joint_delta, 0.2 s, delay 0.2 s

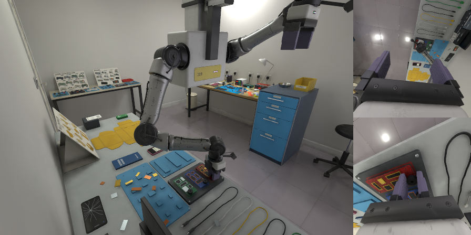R joints 10 33 -53 105 28 -85 -27, 324 -173 838, 0 -1 -100, 98 -18 0, 23. L joints 117 6 -92 76 116 -97 71, 508 -52 1435, 0 0 -100, 0 -100 0, 94. Torso joints 528. Base. Camera 752 -704 1449, -74 54 -40, 59 80 -2

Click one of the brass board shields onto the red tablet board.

R472480545500481484595490 L500499500499500499499500
